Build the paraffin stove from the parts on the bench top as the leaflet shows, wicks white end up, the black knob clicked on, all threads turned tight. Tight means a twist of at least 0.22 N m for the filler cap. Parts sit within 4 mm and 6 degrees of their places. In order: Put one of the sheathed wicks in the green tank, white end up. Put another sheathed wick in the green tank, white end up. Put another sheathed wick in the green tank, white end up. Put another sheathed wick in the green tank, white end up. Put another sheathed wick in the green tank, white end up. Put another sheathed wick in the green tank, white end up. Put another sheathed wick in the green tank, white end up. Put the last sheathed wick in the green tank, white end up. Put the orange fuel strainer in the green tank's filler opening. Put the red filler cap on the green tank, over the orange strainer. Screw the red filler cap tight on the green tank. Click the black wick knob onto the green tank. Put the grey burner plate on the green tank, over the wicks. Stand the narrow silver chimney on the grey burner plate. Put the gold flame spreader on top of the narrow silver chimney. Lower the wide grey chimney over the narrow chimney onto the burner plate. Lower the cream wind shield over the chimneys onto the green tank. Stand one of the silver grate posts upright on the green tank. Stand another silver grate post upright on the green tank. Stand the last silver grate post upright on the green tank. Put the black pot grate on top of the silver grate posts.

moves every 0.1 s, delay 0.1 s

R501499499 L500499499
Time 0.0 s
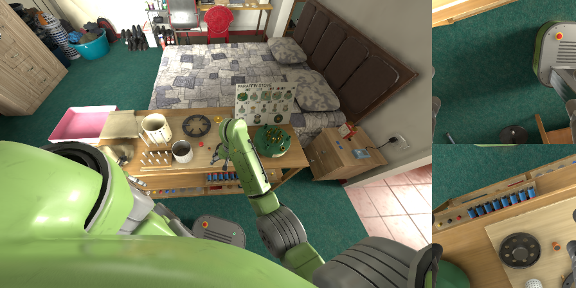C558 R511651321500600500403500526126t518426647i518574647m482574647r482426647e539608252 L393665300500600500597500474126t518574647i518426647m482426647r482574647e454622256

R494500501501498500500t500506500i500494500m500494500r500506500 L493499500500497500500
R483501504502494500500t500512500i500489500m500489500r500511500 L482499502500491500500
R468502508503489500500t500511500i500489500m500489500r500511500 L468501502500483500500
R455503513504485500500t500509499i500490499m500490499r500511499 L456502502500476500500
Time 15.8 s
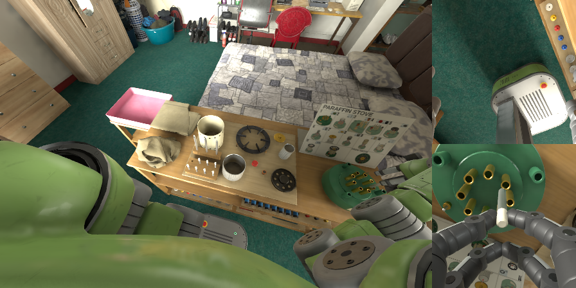C558 R660633297496599513403500474004t518489646i518509646m482503646r482492646e596591256 L373677279500600500571500571126t518574647i518426647m482426647r482574647e446623259

hold
R497505500
R495511500
R495514500
R497512500
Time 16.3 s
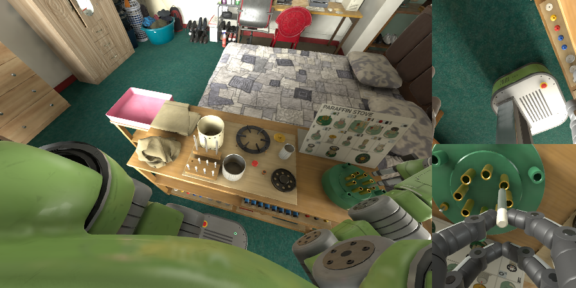C558 R659634298496599513403500474004t518489646i518509646m482503646r482492646e595592256 L373677279500600500571500571126t518574647i518426647m482426647r482574647e446623259

R498512499
R499512499
R499511499
R499509499
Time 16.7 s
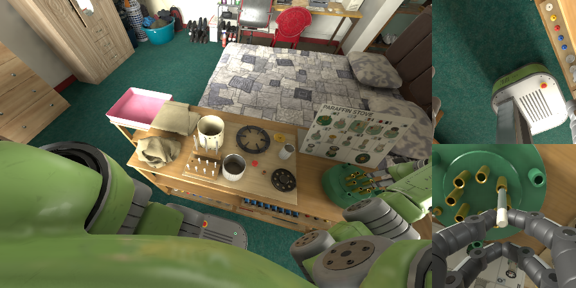C558 R659641298496599513403500474004t518489646i518509646m482503646r482492646e594596255 L373677279500600500571500571126t518574647i518426647m482426647r482574647e446623259

R499505499
R499502499
hold
hold
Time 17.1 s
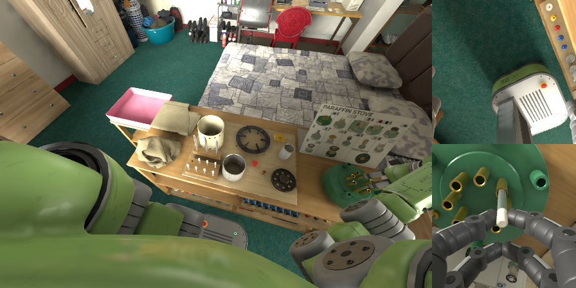C558 R658644298496599513403500474004t518489646i518509646m482503646r482492646e594598255 L373677279500600500571500571126t518574647i518426647m482426647r482574647e446623259

R499505499
R499511499
R500514499
R500514499
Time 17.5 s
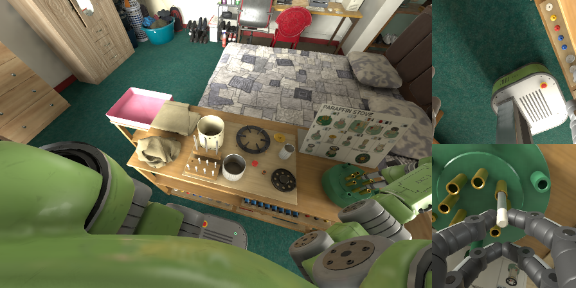C558 R658646298496599513403500474004t518489646i518509646m482503646r482492646e593599255 L373677279500600500571500571126t518574647i518426647m482426647r482574647e446623259

R499513499
R499511499
R499505499
R499501499
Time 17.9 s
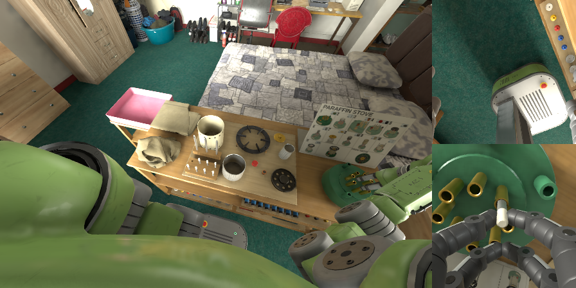C558 R659652298496599513403500474004t518489646i518509646m482503646r482492646e593602255 L373677279500600500571500571126t518574647i518426647m482426647r482574647e446623259

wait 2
Rt500505498i500492497m500492496r500509496
R499498499t500500499i500499500m500499500r500501500
Rt500499500i500501500m500501500r500499500
Rt500499500i500502500m500501500r500498500
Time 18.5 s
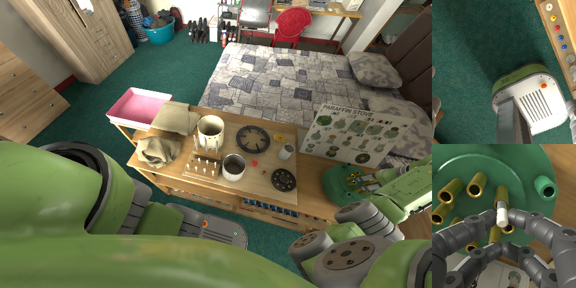C558 R658652298496599513403500474006t518488646i518509647m482504646r482492646e593602255 L373677279500600500571500571126t518574647i518426647m482426647r482574647e446623259

Rt500498500i500502499m500502499r500498499
Rt500497500i500502500m500503500r500498500
Rt500493500i500507500m500512500r500492500
Rt500495500i500507500m500513500r500492500
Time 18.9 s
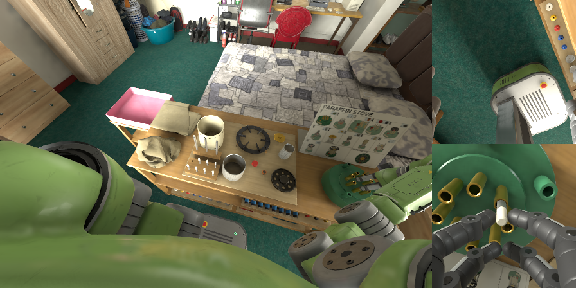C558 R658652298496599513403500474011t518485646i518512646m482506646r482489646e593602255 L373677279500600500571500571126t518574647i518426647m482426647r482574647e446623259

Rt500498500m500510500
hold
R499494499t500496500i500506500m500506500r500494500
R498483500t500492500i500509500m500509500r500491500
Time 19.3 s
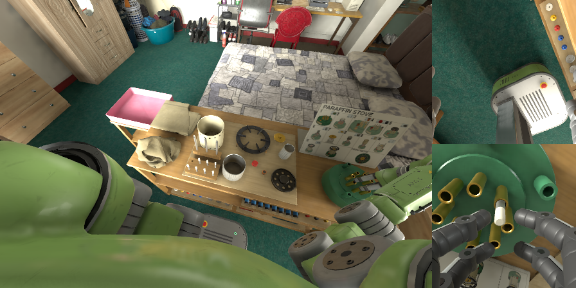C558 R658652298496599513403500474021t518481646i518518646m482518646r482482646e593602255 L373677279500600500571500571126t518574647i518426647m482426647r482574647e446623259

R490475503
R475473509
R459479515
R446488521
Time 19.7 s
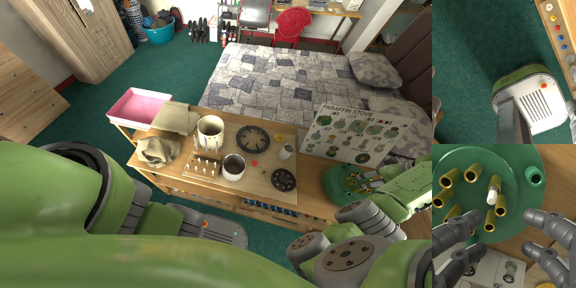C558 R656645299497599514403500475036t518474646i518526646m482526646r482474646e590600255 L373676279500600500571500571126t518574647i518426647m482426647r482574647e446623259

R439496524e464505499 Le500501500
R437499524
R437499524
R437500523
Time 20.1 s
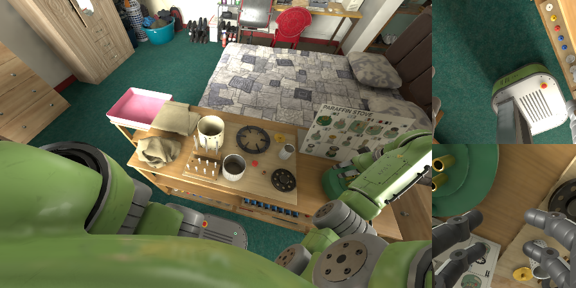C558 R630641310498599514403501475038t518473646i518527646m482527646r482473646e575602254 L373677279500600500571500571126t518574647i518426647m482426647r482574647e446623259

R436501521
R436502519
R435503517
R434504514
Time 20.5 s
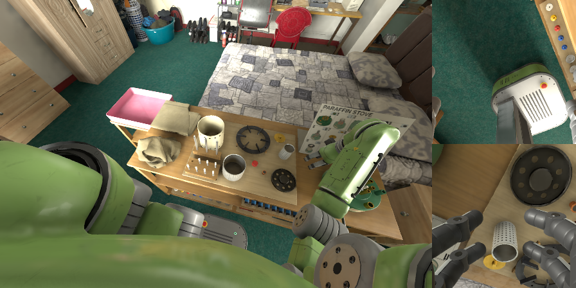C558 R603641319498599513403501475038t518473646i518527646m482527646r482473646e563606252 L373677279500600500571500571126t518574647i518426647m482426647r482574647e446623259

R434505512
R434506510
R434506509
R433507507
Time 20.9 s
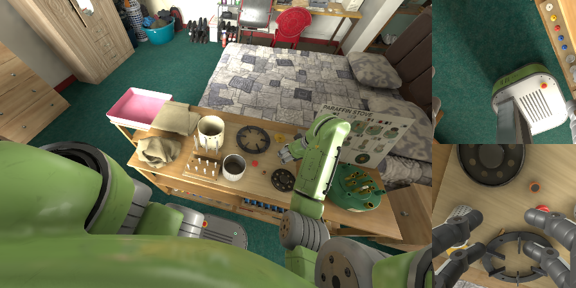C558 R576643325498599513403501475038t518473646i518527646m482527646r482473646e554611250 L373677279500600500571500571126t518574647i518426647m482426647r482574647e447623259

R433507505
R434507504e487508500
R434508503e487506502
R434509502 Le500498500
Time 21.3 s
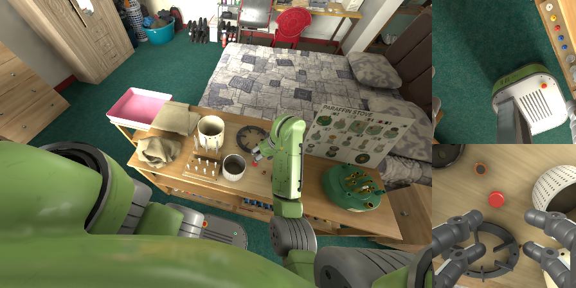C558 R548646328498599513403501475038t518473646i518527646m482527646r482473646e548614249 L373677279500600500571500571126t518574647i518426647m482426647r482574647e447623259

R433509502
R433509503
R434510504
R434511506
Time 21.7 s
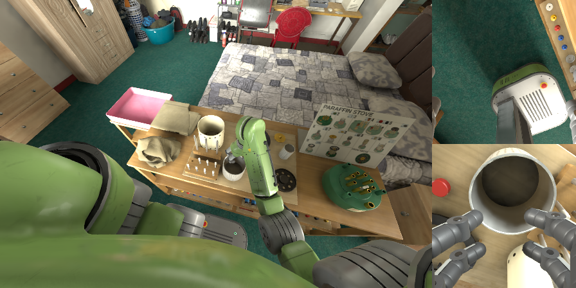C558 R519649329498599513403501475038t518473646i518527646m482527646r482473646e541617253 L373677279500600500571500571126t518574647i518426647m482426647r482574647e447623259

R435512508
R436513510
R440514513
R449514515
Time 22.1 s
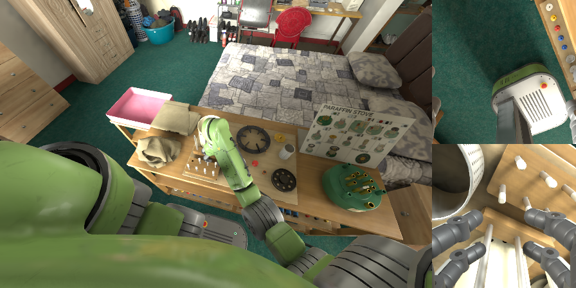C558 R492655333498599513403501475038t518473646i518527646m482527646r482473646e530618262 L373677279500600500571500571126t518574647i518426647m482426647r482574647e447623259

R460512515
R474509513
R486506508
R495503503
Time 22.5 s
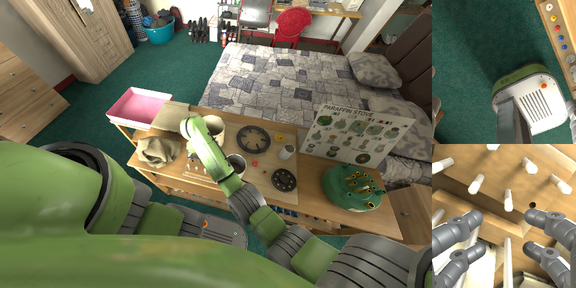C558 R475660339498599512403501474038t518473646i518527646m482527646r482473646e520615270 L373677279500600500571500571126t518574647i518426647m482426647r482574647e447623258

hold
hold
R500499499
R500504499t500504500i500495500m500495500r500504500
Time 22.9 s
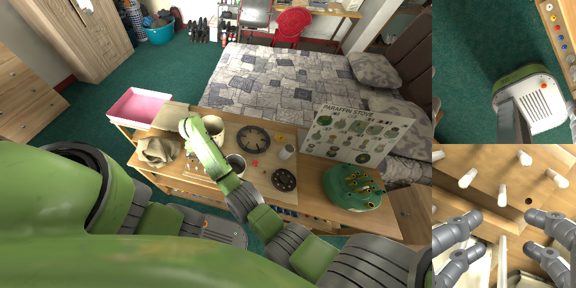C558 R473661340497599513403501474038t518473646i518527646m482527646r482473646e519615271 L373677279500600500571500571126t518574647i518426647m482426647r482574647e447623259

R501513499
R502520498t500504500r500504500
R502521498t500504500i500495500m500495500r500504500
R501515498t500504500i500496500m500496500r500504500
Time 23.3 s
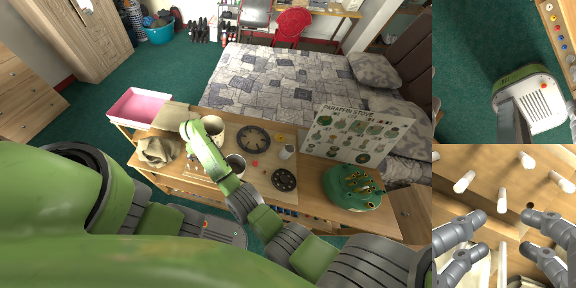C558 R473666340497599513403500474030t518477646i518523646m482523646r482476646e520617271 L373677279500600500571500571126t518574647i518426647m482426647r482574647e447623259

R501507499t500504500i500496500m500496500r500504500
Rt500504500i500495500m500496500r500504500
R501499499t500504500m500496500r500504500
Rt500504500i500495500m500496500r500504500
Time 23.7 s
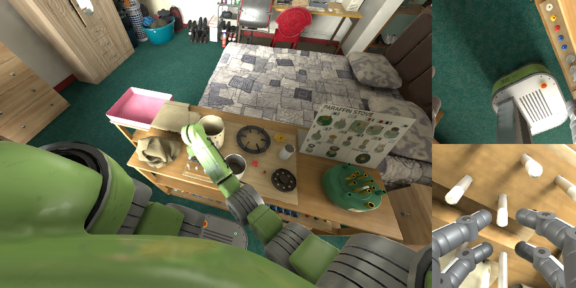C558 R473670340497599513403500474020t518482646i518518646m482518646r482481646e520619270 L373677279500600500571500571126t518574647i518426647m482426647r482574647e447623259

Rt500504500i500495500m500496500r500504500
Rt500504500i500495500m500496500r500504500
Rt500504500i500495500m500495500r500504500
Rt500504500i500495500m500495500r500504500
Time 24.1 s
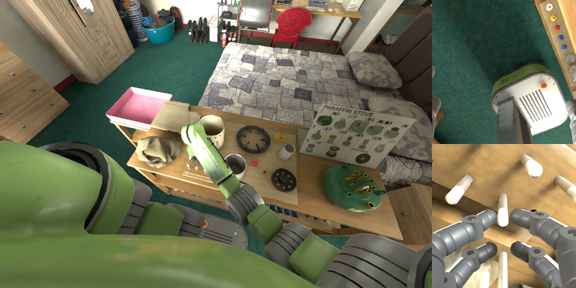C558 R473670340497599513403500474011t518486646i518513646m482514646r482485646e520619270 L373677279500600500571500571126t518574647i518426647m482426647r482574647e447623259

Rt500499500i500500499m500495500r500504500
Ri500500499m500495500r500504500
Rm500495500r500504500
Rr500505500
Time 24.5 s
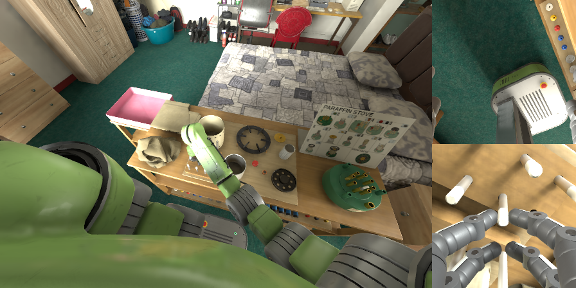C558 R473670340497599513403500474009t518487647i518512646m482508647r482490646e520619270 L373677279500600500571500571126t518574647i518426647m482426647r482574647e447623259

Rr500505500
Rt500503499i500497499m500496498r500504498
Rt500507497i500490496m500489495r500509495
Rt500511496i500484493m500483491r500515492
Rt500511496i500484493m500483491r500516492
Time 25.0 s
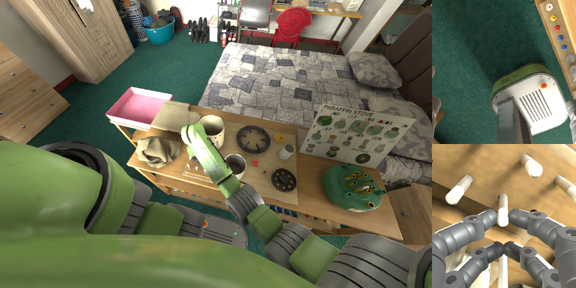C558 R473670340497599513403500474008t518487646i518511646m482506647r482493647e520619270 L373677279500600500571500571126t518574647i518426647m482426647r482574647e447623259

hold
R502499499
hold
hold
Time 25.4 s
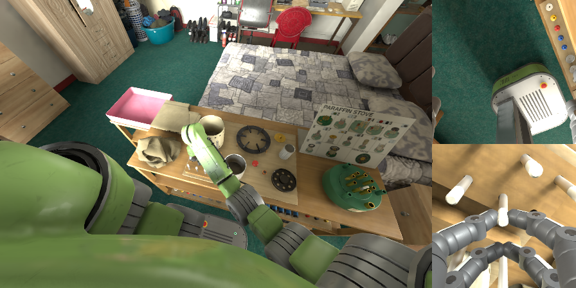C558 R474670340497599513403500474005t518489646i518510646m482504646r482493646e520619270 L373677279500600500571500571126t518574647i518426647m482426647r482574647e447623259

hold
R500488498
R500474498
R501462499
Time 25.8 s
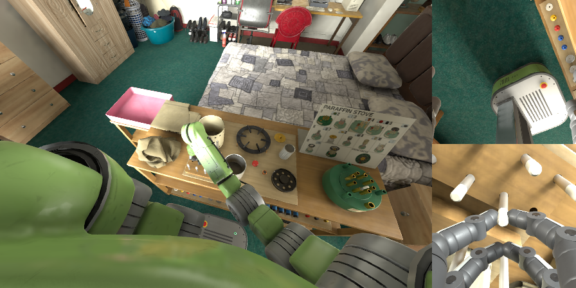C558 R474668340497599513403500474005t518489646i518510646m482504646r482493646e520618270 L373677279500600500571500571126t518574647i518426647m482426647r482574647e447622259

R502456499
R508454498500500500500
R518456498
R535465497
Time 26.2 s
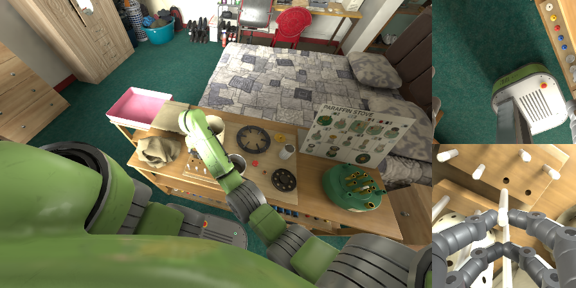C558 R476649340496599514403500474005t518489646i518510646m482504646r482493646e520613271 L373677279500600500571500571126t518574647i518426647m482426647r482574647e447623259

R552475496
R562483495
R566487496
R567489496
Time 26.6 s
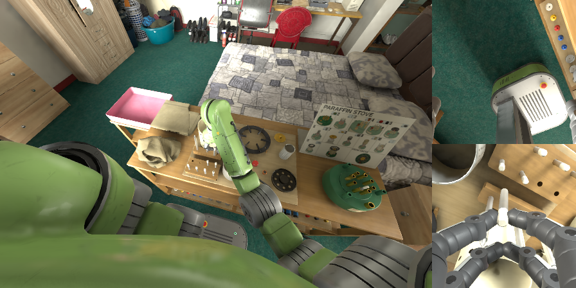C558 R497638339495599514403499474005t518489646i518510646m482504646r482493646e529610268 L373677279500600500571500571126t518574647i518426647m482426647r482574647e447622259

R567489495
R566490494
R567491494
R568492492
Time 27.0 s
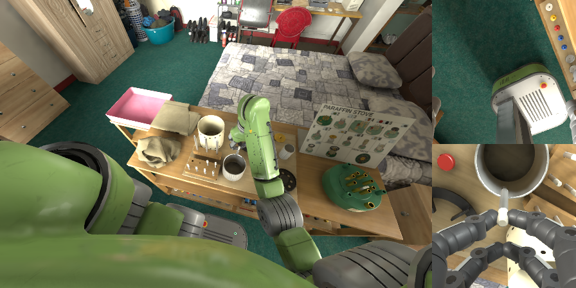C558 R525634337495599514403499474005t518489646i518510646m482504646r482493646e541608262 L373677279500600500571500571126t518574647i518426647m482426647r482574647e447623259

R568494490
R568496488
R567497487
R567498486
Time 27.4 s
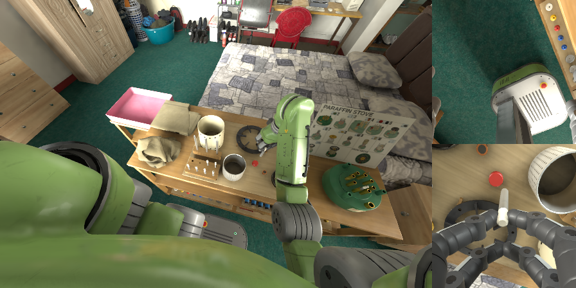C558 R553631333495599514403499474005t518489646i518510646m482504646r482493646e549605257 L373677279500600500571500571126t518574647i518426647m482426647r482574647e447623259

R567499485e517497497
R567500484e518500500
R566501483
R566502482
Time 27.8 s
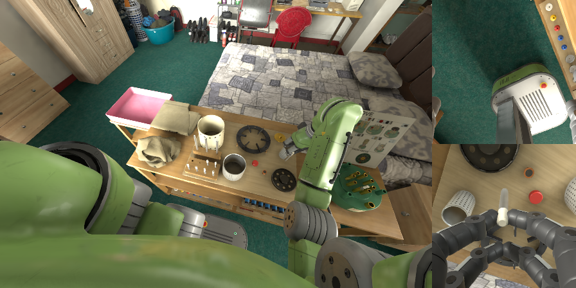C558 R581630327496599514403499474005t518489646i518510646m482504646r482493646e557603255 L373676279500600500571500571126t518574647i518426647m482426647r482574647e447622259

R566503482
R566503481
R565503480
R565504480
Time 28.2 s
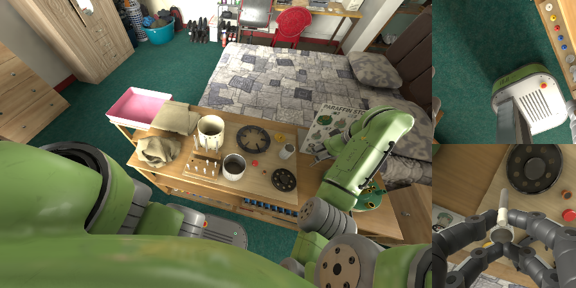C558 R609631320495599514403499474005t518489646i518510646m482504646r482493646e566601256 L373676279500600500571500571126t518574647i518426647m482426647r482574647e446622259

R565504480
R565505479
R563505478
R557505480
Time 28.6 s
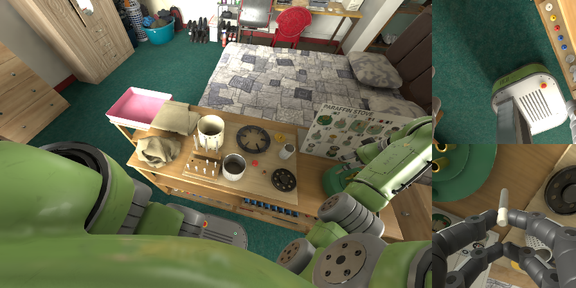C558 R636633312495599514403499474005t518489646i518510646m482504646r482493646e580598258 L373676279500600500571500571126t518574647i518426647m482426647r482574647e446622259

R548504483e530491501
R535503487e521492500
R522501491
R510500495
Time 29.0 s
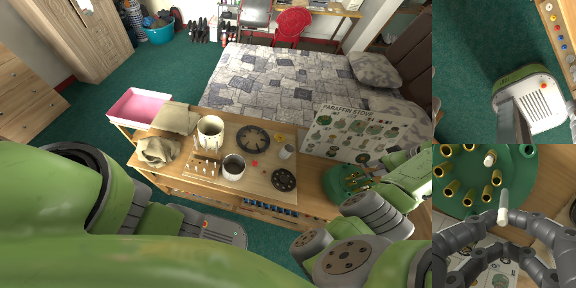C558 R654636306495599513403499474005t518489646i518510646m482504646r482493646e592595259 L373676279500600500571500571126t518574647i518426647m482426647r482574647e446622259

R503499498
hold
hold
hold
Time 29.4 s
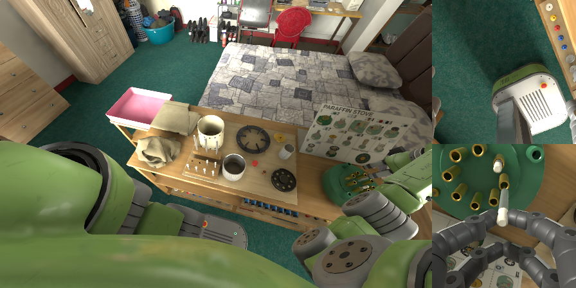C558 R656636305496599514403500474005t518489646i518510646m482504646r482493646e594594259 L373676279500600500571500571126t518574647i518426647m482426647r482574647e446622259

hold
hold
R498499499
hold
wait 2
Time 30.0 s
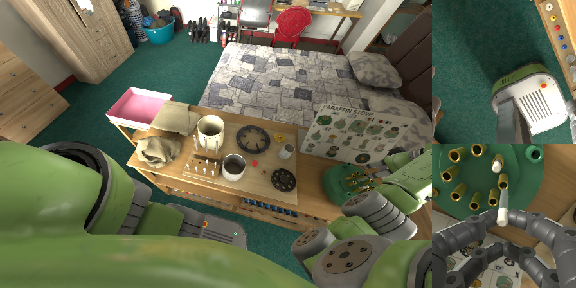C558 R655636305496599514403500474005t518489646i518510646m482504646r482493646e594594259 L373676279500600500571500571126t518574647i518426647m482426647r482574647e446622259

R499505499500500498500
R499511499500500497500t500510495i500486494
R498513499500500498500
R499511499
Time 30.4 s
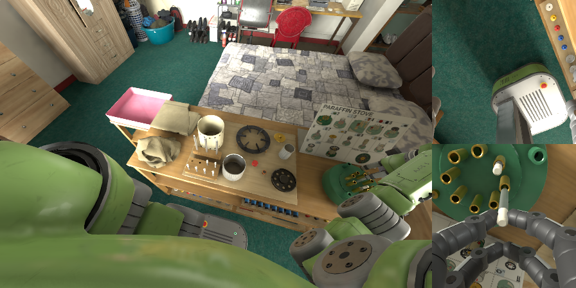C558 R655639305499599514403502474005t518489646i518510646m482504646r482493646e593597259 L373676279500600500571500571126t518574647i518426647m482426647r482574647e446622259

R499510499500500499500
R499509499
R499505499
hold
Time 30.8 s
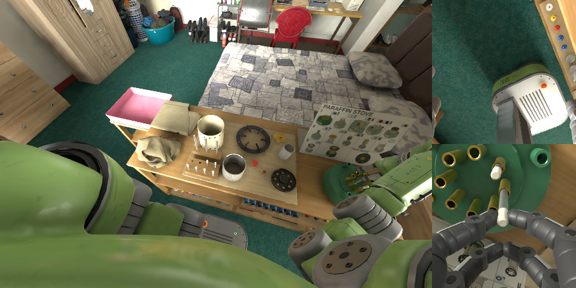C558 R655643305500599513403503474005t518489646i518510646m482504646r482493646e592600258 L373676279500600500571500571126t518574647i518426647m482426647r482574647e446622259

hold
R499505499
R499512500
R499515500
R500514499
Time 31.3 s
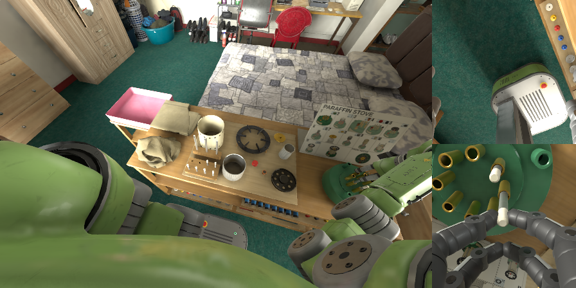C558 R655646305500599513403503474005t518489646i518510646m482504646r482493646e591602258 L373676279500600500571500571126t518574647i518426647m482426647r482574647e446622259

R500513499
R500510499
R499505499
hold
